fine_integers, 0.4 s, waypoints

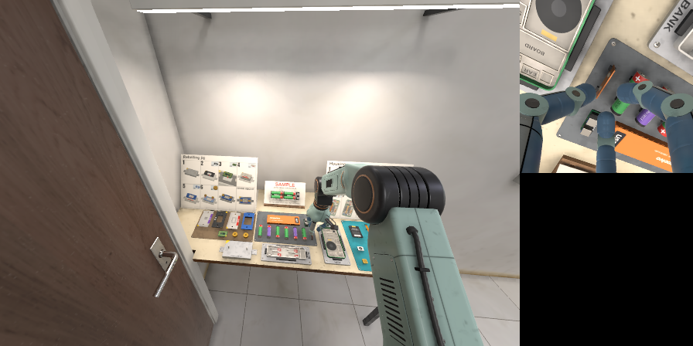R 567 -20 63, 0 0 -100, 6 100 0, 24, tips 0 -20 147, 18 10 147, -18 10 147. Base. Camera 59 212 737, 81 2 -58, 3 -100 0
56710,-2006,6335,948,31377,-1,2408,0,-1994,14664,1751,981,14674,-1755,982,14675,0,0,0

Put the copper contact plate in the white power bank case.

56998,-1635,2173,914,31346,3,2393,0,-2013,14691,1754,1043,14714,-1757,1041,14714,7,1,0
